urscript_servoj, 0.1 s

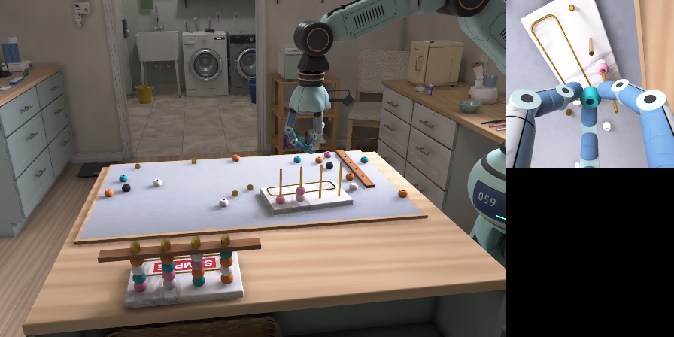R joints 15 41 66 1 68 -41, 599 -164 163, 1 0 -100, 90 43 1, 18, tips 0 -17 146, 15 9 146, -15 8 146. Torso joints 317. Base. Camera 1140 684 516, -39 -84 -38, -91 43 -1
servoj([0.2686, 0.7093, 1.1574, 0.0202, 1.1908, -0.7145])
rq_move(222)
set_thumb([0.000, -0.017, 0.146])
set_index([0.015, 0.009, 0.146])
set_middle([-0.015, 0.008, 0.146])
set_torso([0.317])
set_base([0.000, 0.000, 0.0000])

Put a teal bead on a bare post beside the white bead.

servoj([0.2452, 0.6513, 1.2807, 0.0192, 1.1259, -0.6038])
rq_move(249)
set_thumb([0.000, -0.013, 0.144])
set_index([0.009, 0.006, 0.143])
set_middle([-0.008, 0.005, 0.144])
set_base([0.000, 0.000, -0.0001])
